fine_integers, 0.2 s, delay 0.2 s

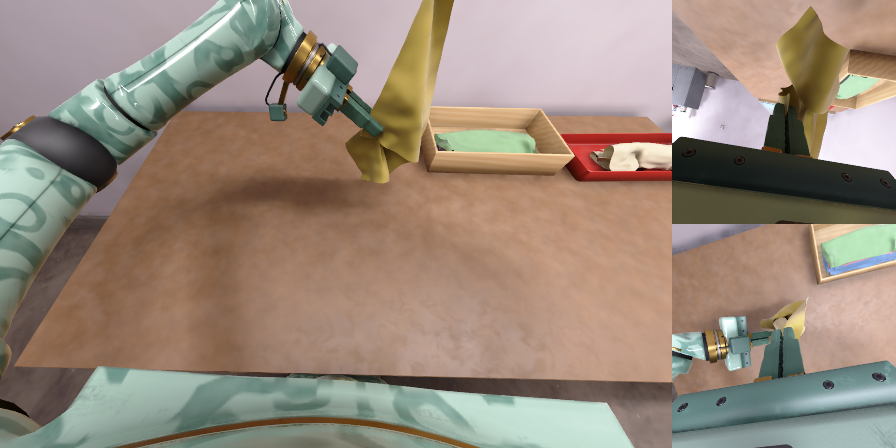R 539 -83 428, 33 0 -94, 2 -100 1, 2. L 519 -37 234, -11 -79 -61, 99 -14 0, 2. Base. Camera 170 4 479, 54 3 -84, 6 -100 0
53927,-8331,42820,30926,256,5305,186,51861,-3691,23430,18052,15712,-8946,188,0,0,0

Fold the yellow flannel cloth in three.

53205,-8599,41866,30946,263,5151,283,51449,-157,24318,19086,17107,-6953,82,1,2,0
